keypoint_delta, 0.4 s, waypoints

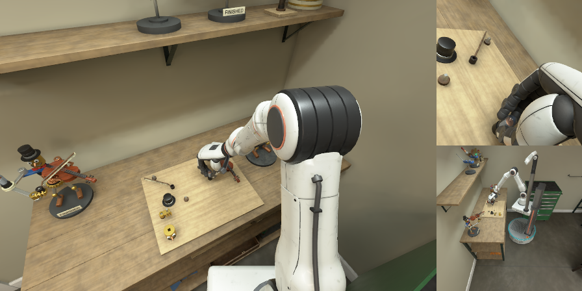R -38 736 552, 0 100 1, -85 0 53, 10, tips 22 51 176, 34 80 178, 9 84 178, -14 57 87, -30 57 78. Base. Head 0 45. Camera 803, 0 71 71, 100 0 0

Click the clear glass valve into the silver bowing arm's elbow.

R501465500491499506507499495t500521493i498490496m499488495r500501495l500502495
